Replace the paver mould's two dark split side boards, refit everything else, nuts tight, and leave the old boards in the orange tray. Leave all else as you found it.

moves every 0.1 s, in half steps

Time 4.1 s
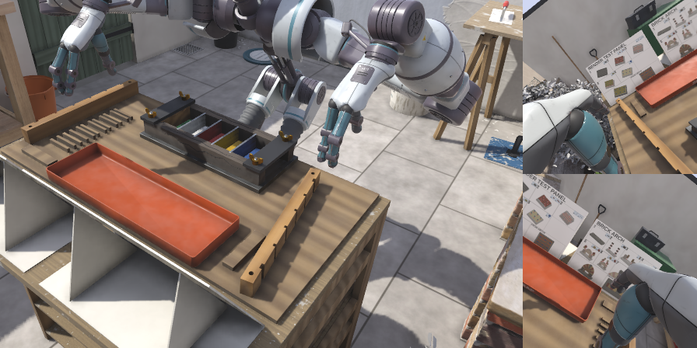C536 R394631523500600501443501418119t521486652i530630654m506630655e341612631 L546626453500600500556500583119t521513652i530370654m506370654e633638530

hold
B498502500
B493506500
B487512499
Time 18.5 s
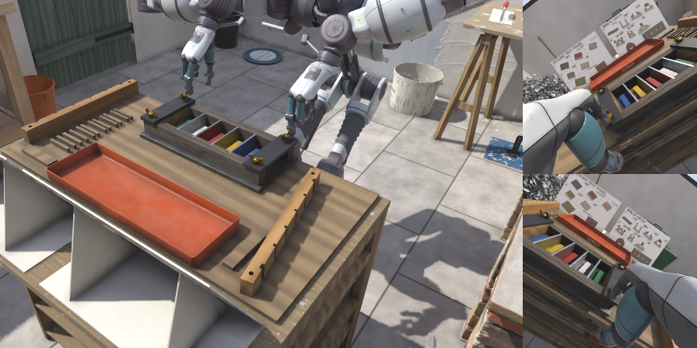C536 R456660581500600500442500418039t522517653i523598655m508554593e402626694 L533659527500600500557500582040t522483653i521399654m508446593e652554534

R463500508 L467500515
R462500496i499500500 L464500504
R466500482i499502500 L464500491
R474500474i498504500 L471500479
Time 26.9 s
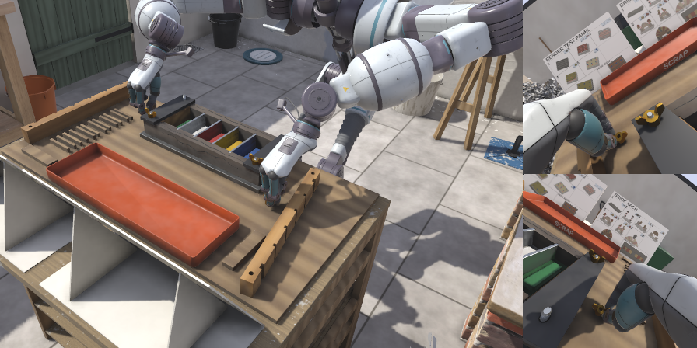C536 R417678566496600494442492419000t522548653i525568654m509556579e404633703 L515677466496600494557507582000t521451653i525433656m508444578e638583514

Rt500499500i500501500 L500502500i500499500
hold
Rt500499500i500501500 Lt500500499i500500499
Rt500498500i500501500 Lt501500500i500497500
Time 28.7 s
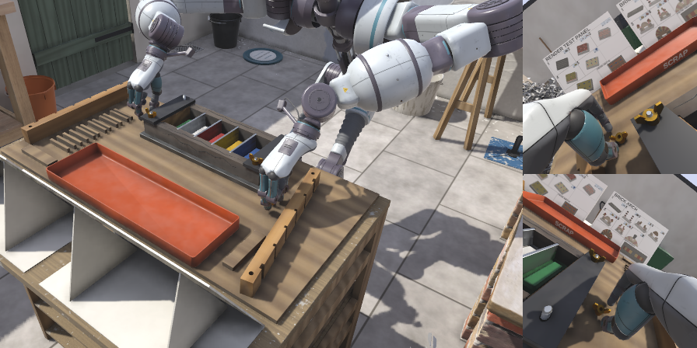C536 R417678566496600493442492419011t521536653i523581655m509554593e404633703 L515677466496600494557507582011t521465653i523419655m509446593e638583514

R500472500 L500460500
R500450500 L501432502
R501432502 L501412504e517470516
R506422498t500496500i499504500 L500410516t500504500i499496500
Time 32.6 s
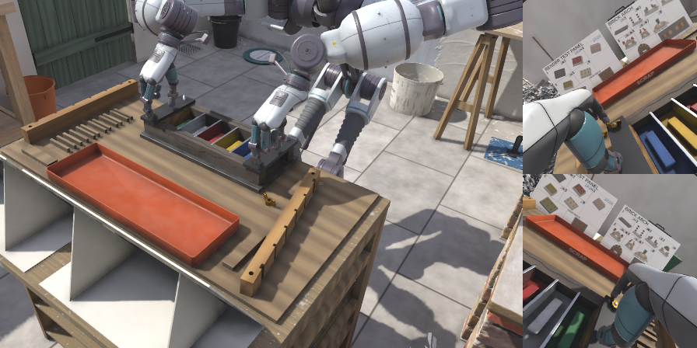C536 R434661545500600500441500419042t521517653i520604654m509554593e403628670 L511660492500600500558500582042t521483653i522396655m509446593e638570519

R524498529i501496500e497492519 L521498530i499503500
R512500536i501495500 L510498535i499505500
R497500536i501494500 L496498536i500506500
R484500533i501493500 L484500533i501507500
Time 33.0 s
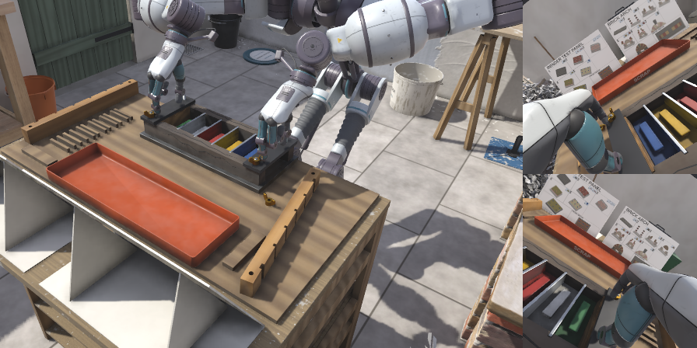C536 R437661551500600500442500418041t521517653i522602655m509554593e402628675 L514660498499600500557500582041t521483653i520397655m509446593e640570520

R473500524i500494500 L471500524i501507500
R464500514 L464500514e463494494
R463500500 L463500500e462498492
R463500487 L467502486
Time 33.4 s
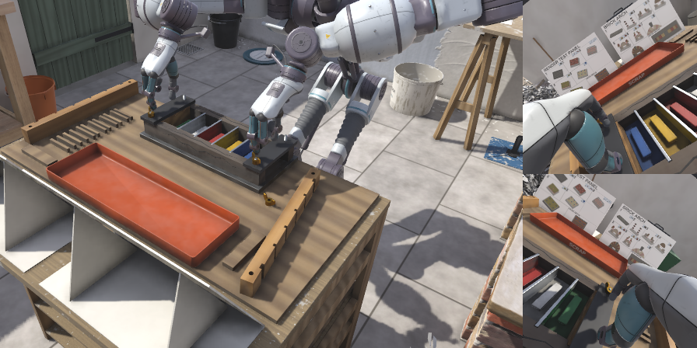C536 R431660554500600500443500418037t521517653i523595655m509554593e402628681 L508659501500600500557500582037t521483653i521405654m509446593e633568519

R472502474i498502500 L474500474500500500500i500499500
R485502467i498504500 L483500467i500497500
R498502463i499506500 L496500464i500496500
R511500464 L511502466i500494500
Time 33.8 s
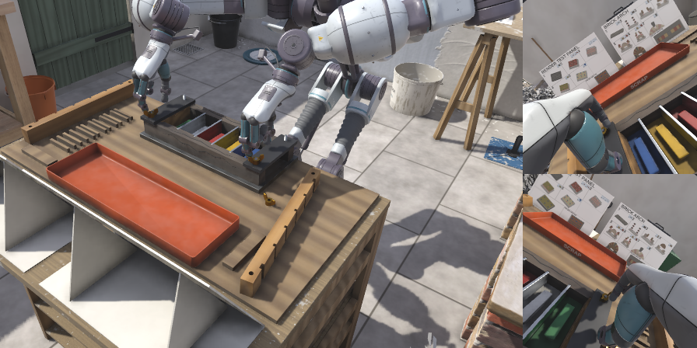C536 R427660549501600500442501419037t521517653i521595654m509554593e402628676 L504659495500600500557500582037t521483653i522406654m509446593e630568518

R524500473i499506500e503496466 L523500471i499493500
R534500480i500505500e501494475 L532500481i499494500
R536498496 L538500494i499495500
R538498508 L537500506
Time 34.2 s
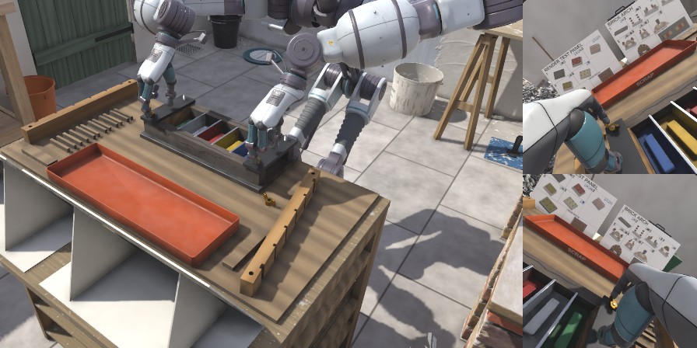C536 R433660545501600500442501419041t521517653i520603654m509554593e403627671 L509659491500600500558500582041t521483653i522398654m509446593e636570519

R531498521i501498500 L530498519
R523500529i501496501 L521498530i499503500
R508500535i501494501 L508500535i499505500
R496498536i501493500 L497500536i500506500
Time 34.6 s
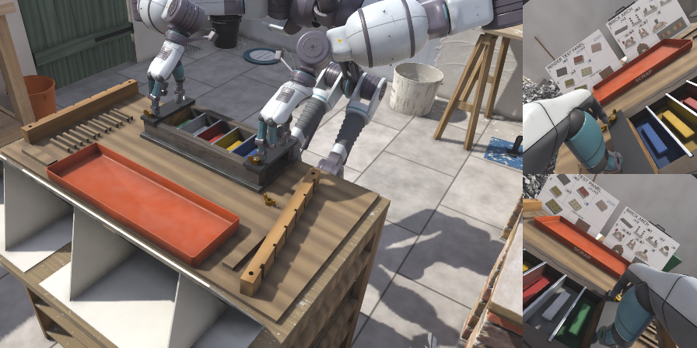C536 R438660550500600500442500418042t521517653i521604655m509554593e403628674 L514659496500600500557500582042t521483653i520395654m509446593e641570520

R479498531i500493500 L484498531i501507501
R471500523i500494500 L471498524i501507500
R463502510 L464500512i501505500
R462502496e499494513 L463502500i501503500e462498492
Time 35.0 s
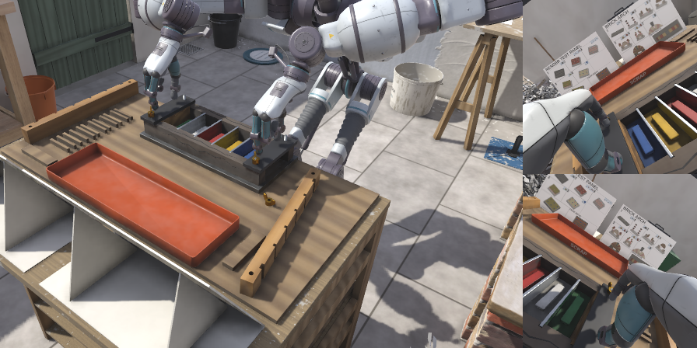C536 R433660554500600500442500418037t521517653i522595655m509554593e402628680 L510659501500600500557500582038t521483653i521404654m509446593e635568520

R466502482i499501499 L467502486
R476500471i499503499 L474502474i500498500
R489500466i498505499 L485500467
R499500465i498507500 L495500466i500495500
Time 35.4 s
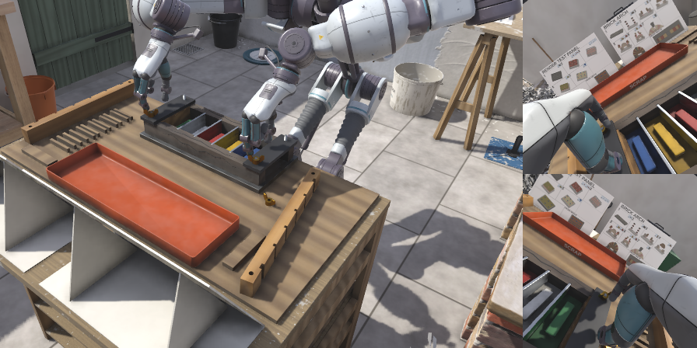C536 R427660550501600500442501418036t521517653i522594654m509554593e402628678 L504659497500600500557500582036t521483653i522407654m509446593e630568518

R504502476i499508500 L502500477i500493501
Ri499506501 Li499493501
R501500498i499505500 Li499494500
L500500500
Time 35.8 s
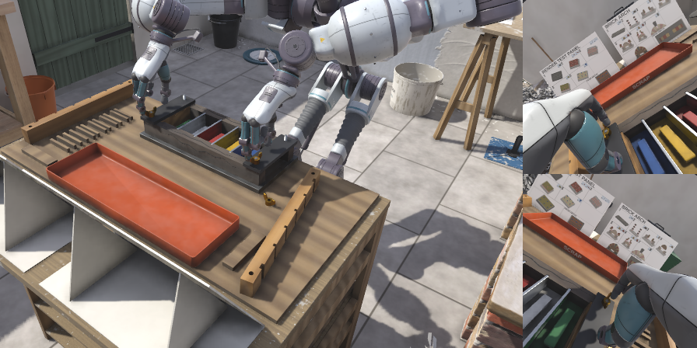C536 R428660547500600500442501419040t521517653i521601655m509554593e403628675 L504659494500600500557500582039t521483653i522401655m509446593e630568518

R503500497i500501500 L501500498
R512500491 L511500487
R524500483i501499501 L521500480i499498500
R534498487i501498500 L531500483
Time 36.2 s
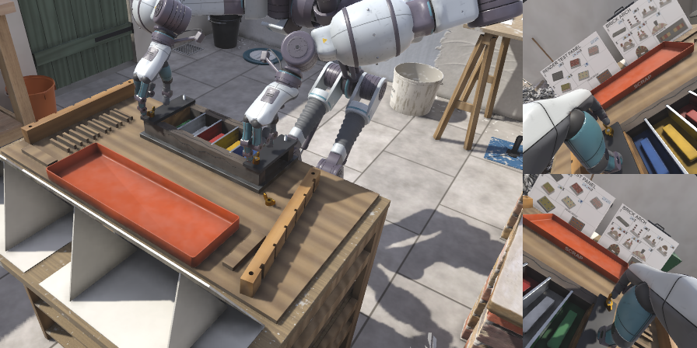C536 R430660545501600500442500419041t521517653i520602655m509554593e403628672 L506659492500600500558500582040t521483653i522399655m509446593e632569518

R537498498i501497500 L537500492
R535498513e500494500 L535500507i499500500
R529500523i501496500e499492511 L531500521i499502500
R517498533i501495500 L521498530i499504499
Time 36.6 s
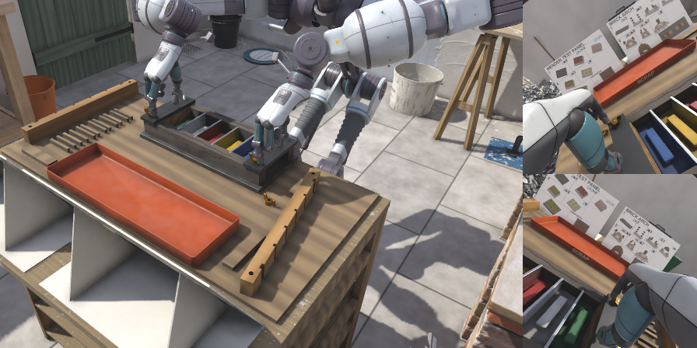C536 R437660547500600500442500419041t521517653i521602655m509554593e403627671 L513659493500600500557500582042t521483653i521396655m509446593e639570520

R504500536 L510500535
R489500534i501494500 L493500535i501506500e494498500
R477500529 L482498532
R468500519 L471498523i501505500
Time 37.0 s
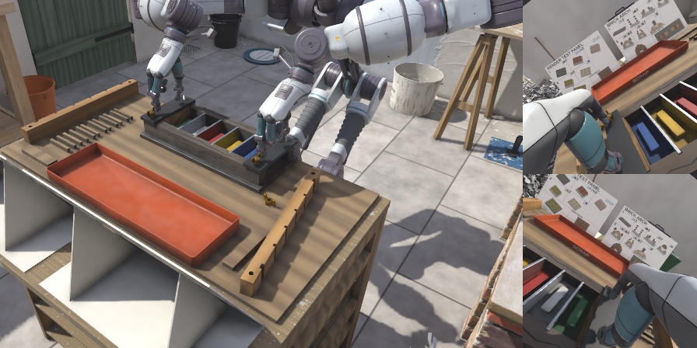C536 R436660553500600500442500418039t521517653i523597655m509554593e402628678 L513659500500600500557500582040t521483653i521400654m509446593e639569520

R462500506 L466498513i501504500
R464500491i499500500 L465500499
R468502480i498502500 L467502486
R479502470i498504500e501496481 L474502474i500498500
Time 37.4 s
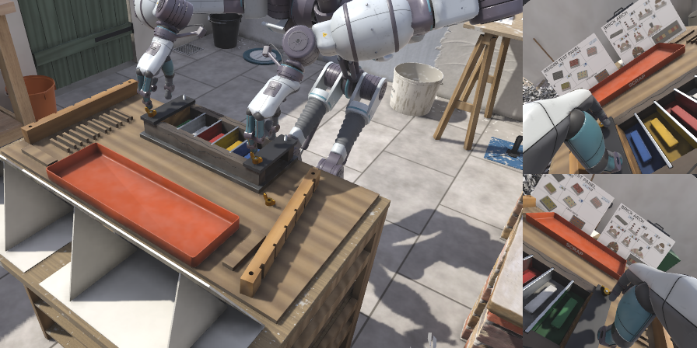C536 R429659553501600500442501418036t521517653i522594655m509554593e402628680 L506658500500600500557500582037t521483653i521405654m509446593e631567519

R490502465i498505500 L485502467i500497500
R506500463i499506500 L498500463i500495500
R518500466i499506500 L511502464i500494501
R529500477i499506500 L524500473i499493501
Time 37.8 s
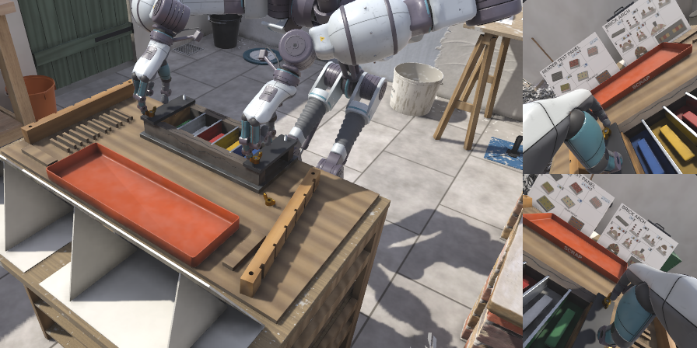C536 R429660546501600500442501419039t521517653i521598655m509554593e403628673 L505659493500600500557500582038t521483653i522404654m509446593e631568518

R536498488i500504500 L533500483
R538498504 L538500494i499496500
R537498515i501499500 L537500506e539510506
R526500526i501497500e498494517 L531498521i499501499e533510506
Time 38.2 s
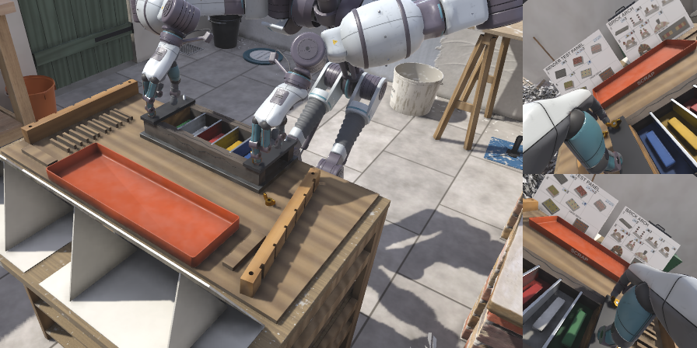C536 R436660546500600500442500419042t521517653i520605654m509554593e403628670 L512659492500600500558500582041t521483653i522396655m509446593e638570519

R513500534i501495500 L521498530i499503499
R500498537i501494500 L508500535i499505500
R487500535i501493500 L496500536i500506500
R474500526i500493500 L481498530i501507500
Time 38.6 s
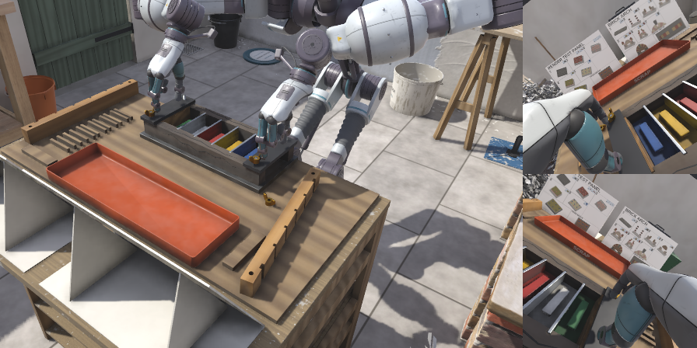C536 R437660552500600500442500418040t521517653i522601655m509554593e402627677 L514659498500600500557500582041t521483653i520397655m509446593e640570520

R465500516 L471500523i501506500
R463500502 L466500511i501505500
R464500489 L463500500
R471502477i499502500 L467502484i501500500
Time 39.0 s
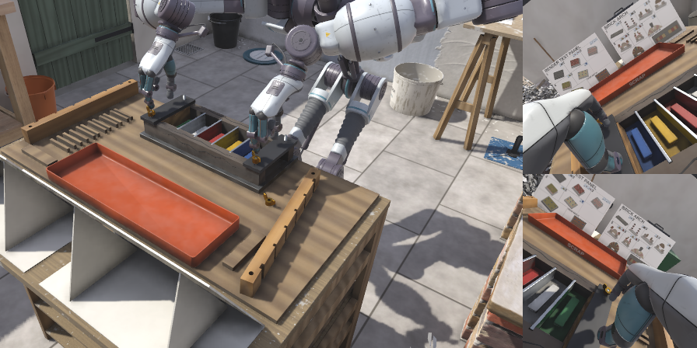C536 R430659554501600500442500418037t521517653i522594654m509554593e402628680 L508658501500600500557500582037t521483653i521405654m509446593e633567519

R481502468i499504500 L474502474i500498500
R496502464i499503500e502496468 L487502466i500496500
R511500466i500502500e503494464 L501500465i500497500
R524498473e502496468 L514498469
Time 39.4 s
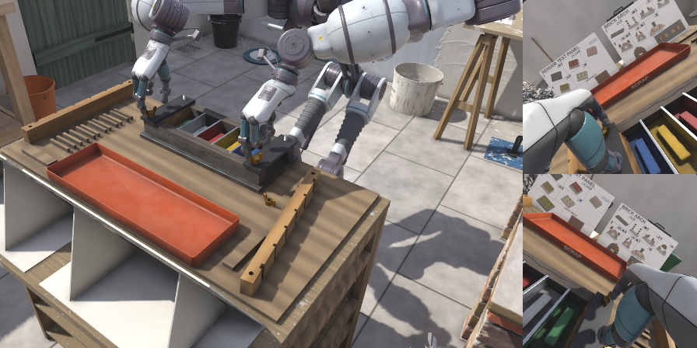C536 R428660547501600501442501418039t521517653i521598654m509554593e403627674 L504659495500600500557500582038t521483653i522402654m509446593e630568518

R530498481i500501500 L522498475
R528498495 L525498485
R521500502t500502500i500498500 L521500494t500498500i500502500
R506500498t500506500i500494500 L505500496t500494500i500505500
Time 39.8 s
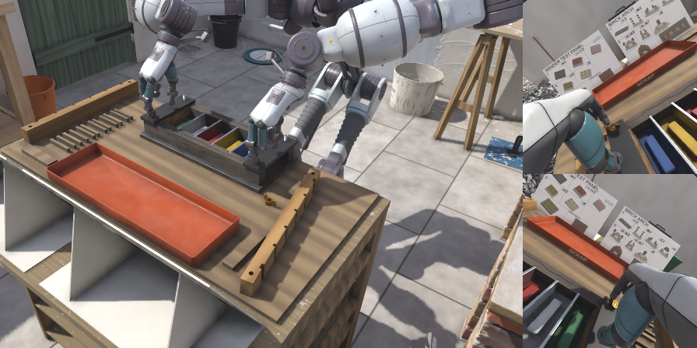C536 R434659545500600500442500419039t521517653i521599654m509554593e403627670 L509658491500600500557500582038t521483653i522402654m509446593e635569519

R489500491t500509500i501491500 L488500493t500491500i500508500
R475502490498500501500t500511500i501490500 L484502488498500501500t500489500i501510500
R470504496495500504500t500510500i501489500 L491502484495500504500t500490500i501511500
R469500500493500504500t500509500i501489500 L498500484493500504500t500491500i501511500
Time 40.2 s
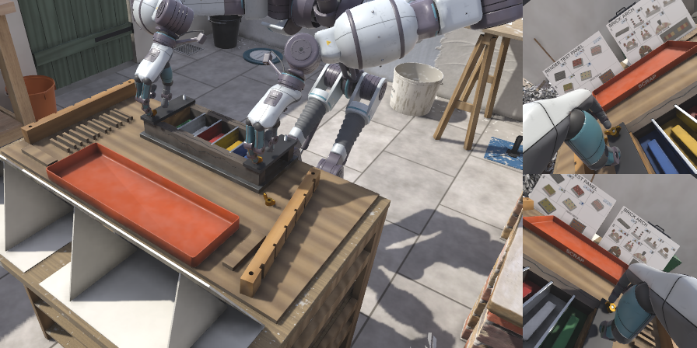C536 R429660543499600499442499419022t521529653i522588655m509554593e403628671 L506659489499600498557502582022t521472653i523412654m509446593e633570518

R471498500493500504500t500509500i500501500 L500500485493500504500t500491500i501510500
R469500500495500504500t500510500 L500502484495500504500t500490500i501510500
R471502500495500504500t500500499i500497500 L497504482495500504500t500492500i500504500
R481502499t501501499i502489499m500500498 L497502488497500503500t500497500i500504500
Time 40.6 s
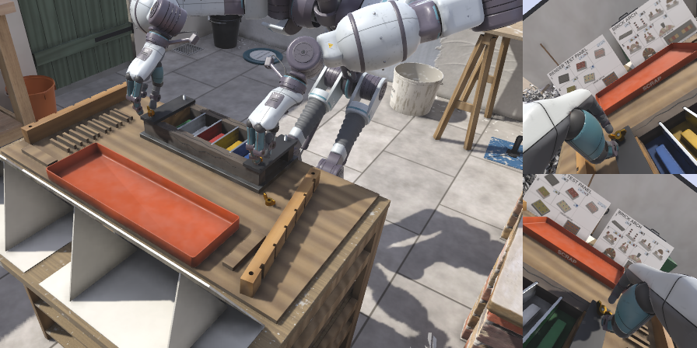C536 R423660543497600495442494419012t521538653i522587655m509554593e403629675 L506659485496600494557507582005t521461653i524424655m509446593e634571518

Rt500501500i500498500m499500500 Lt500501500i500500501
Rt500502501i500499500 Lt500497499i500505499m500500499
Rt500502501i500498501m500500501 Lt500499500i500501500m500499500
Rt500504500i500496500 Lt500496500i500504500m500500501
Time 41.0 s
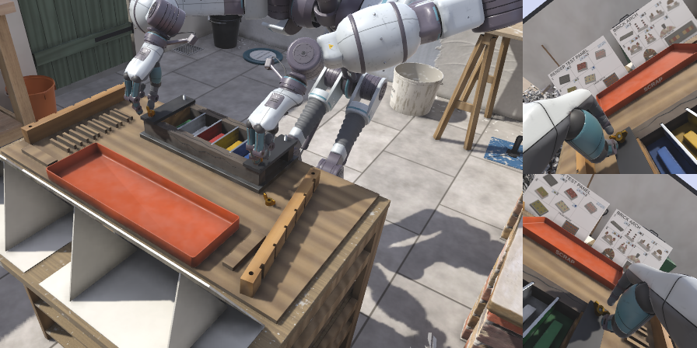C536 R422660543496600494442493419009t521538653i523581655m508554593e403629675 L506659484495600493557508582002t521459653i524427654m509446592e634571518

Rt500505500i500495500 Lt500497501i500503501m500500501
Rt500505500i501494500 Lt500496500i501505500
Rt500504500 Lt500495500i501506500
Rt500505500i501495500 Lt500494500i501506500
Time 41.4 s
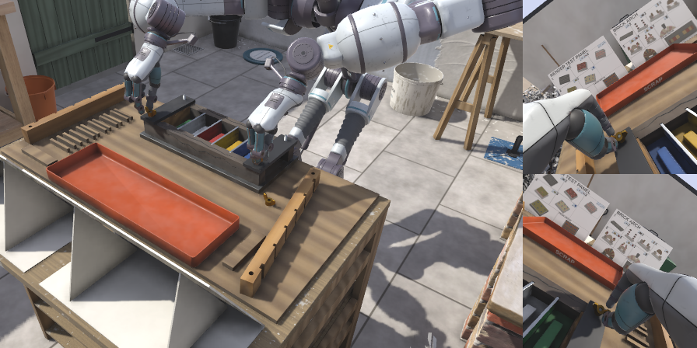C536 R422660543496600494442493419000t522544653i524574655m509554593e403629675 L506659484496600493557508582000t522455653i525431655m509446593e634571518

Rt500505500i501494500
Rt500505500i500495500 Lt500498499i500504499m500500499
Rt500505500i500494500 Lt500493497i501509497m500500497
Rt500503499i500496499 Lt501488495i502514494m500501496
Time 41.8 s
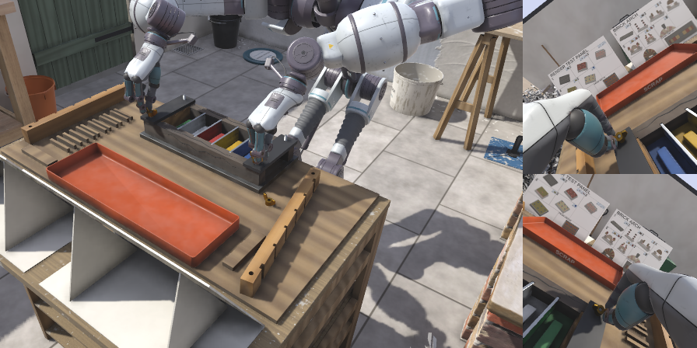C536 R422660543496600494442493419000t521548654i524569656m509554593e403629675 L506659485496600493557508582000t521454653i525433656m509446592e634571518

Rt501508497i502491497m500500497 Lt502486495i503514494m500501496
Rt501513495i502486494m500499496 Lt501485495i502514495m500500496
Rt502516494i502489495 Lm500500496
Rm500500496 Li502515495m500500496
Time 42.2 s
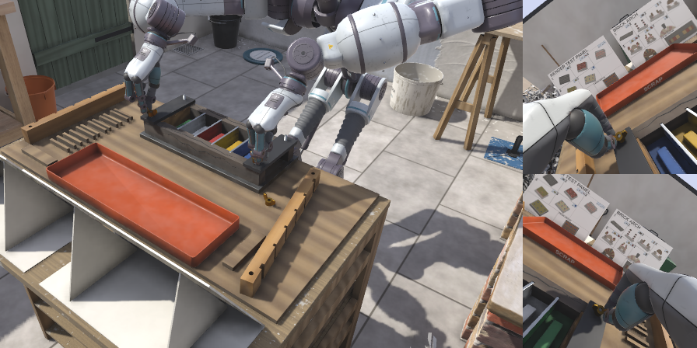C536 R422660543496600494442493419000t521548653i525567655m509554589e403629675 L506659484496600493557508582000t521452653i525434655m509446587e634571518

Rt502517495i503485495m500500496 Lm500500496
Ri503483495m500500496
Rt502515496m500500496 Lt502486496m500500496
R500500500500498500500 L502500499500498500500
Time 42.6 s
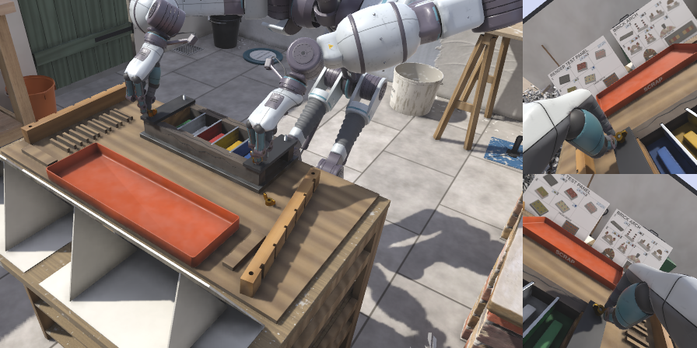C536 R422660543496600494442493419000t521550653i525568656m509554584e403629675 L506659484496600493557508582000t521452653i525434655m509446583e634571518

R499500498500484500500m500500496 L502500501500484500500
R499500496500470500500e500496521 L503498503500468500500t502486495m500499498e475492499
R496498495498462501500m500501497 L504498505500462500500
R498498494498460501500 L504500505500462500500
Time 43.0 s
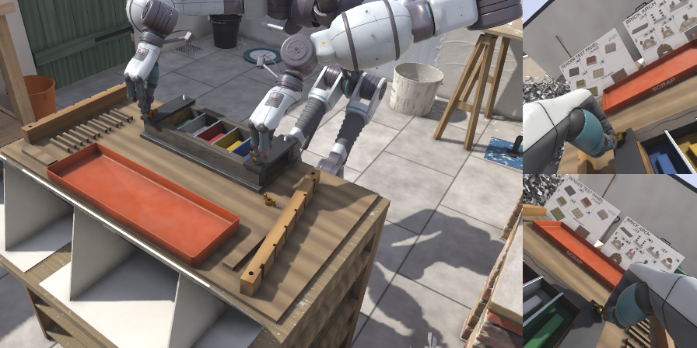C536 R422660542497600493458493409000t521550654i525568656m509554580e402629678 L507659485496600493541508591000t522452653i525434655m509445580e630570518

R500496494500460500500 L504498505499460498500e458488497
R498494494500462500500m500501499 L502494506499460498500e462508490
R498490494500464500500 L502490506499464498500e466510491
R501488496499468498500 L501488504499468498500e473510491
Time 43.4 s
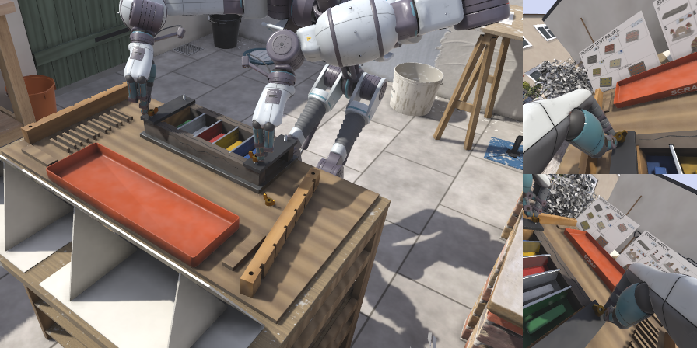C536 R422659541499600493486493401000t521550654i525568656m509555579e402629680 L507658486498600492514508599000t522452653i525434655m509445579e623570516

R501480498498480499500 L498472501499480498500e485512492
R498478501500494500500 L496468499499496498500e501508496
R498476501 L493472496500516500500
R496480501500504500500 L490486492500530500500
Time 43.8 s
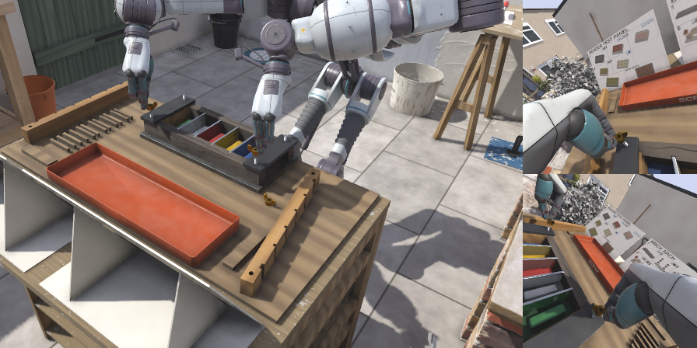C536 R422654540499600493494493400000t521550654i525568656m509556579e402628679 L506652486499600492510508599000t521452653i525434655m509445579e622572515

R488488501500510500500 L487496489500536500500
R482492501500516500500 L485500490500538500500
R480498501500520500500 L482500488500538500500
R478500502500520500500 L482500488501538502500
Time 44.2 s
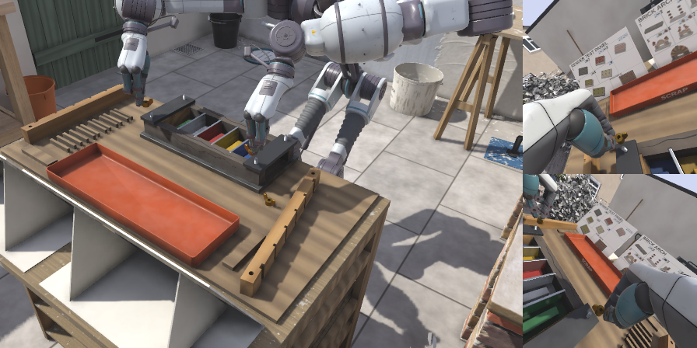C536 R419653541499600493484493402000t521550654i525568656m509556579e402627680 L503651484498600492536508593000t520452653i525434655m509445579e627574515

R476500503500520500500 L482500488501538502500
R476500503498520501500t503515495 L482502488501538502500
R478502502498520501500e499492504 L482502488501538502500e519524493
R478502504500520500500 L483502490501538502500e515524494
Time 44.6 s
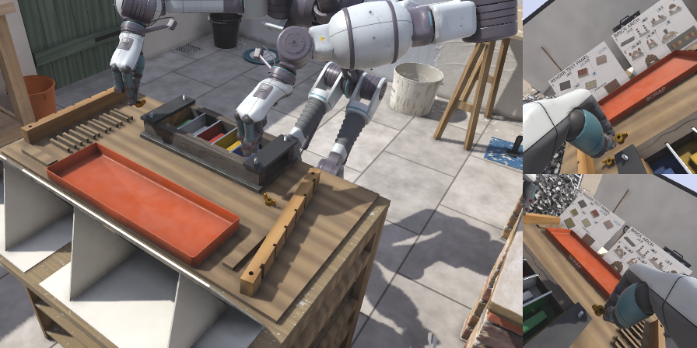C536 R414653541498600492470492405000t521550654i525568656m509556579e402626681 L499652482496600494560507580000t520452653i525434655m509445579e631578514

R478500502501518502500 L482500488501536502500e511520495
R478502502501518502500 L482502488501538502500
R478504502500520500500 L482500488501538502500t504486496m500499499
R480506503500520500500 L482500488501538502500
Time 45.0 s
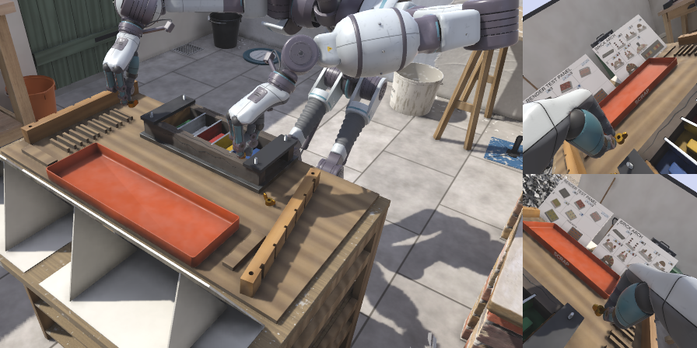C536 R409653542497600493456492410000t521550654i525568656m509556579e402626680 L495652479494600495579507560000t520452653i525434655m509445579e632581513

R484508502500520500500 L480500489501536502500
R484510502501518502500 L482502488500536500500
R484514500501516502500 L482502488500538500500
R484520500500514500500 L482502488501538502500
